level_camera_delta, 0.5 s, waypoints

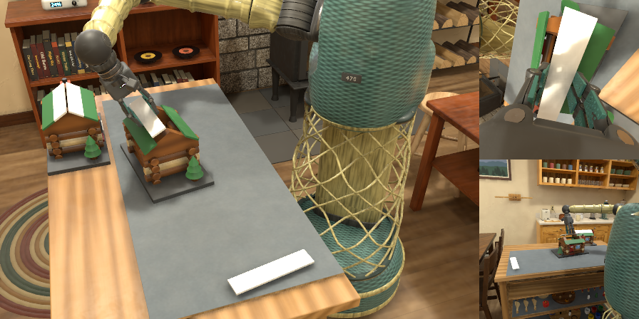R -269 659 1172, 39 90 21, -80 44 -41, 43. Base. Camera 851, 0 57 82, 100 1 0

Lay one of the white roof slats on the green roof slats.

R510516504499500500490 B500500500
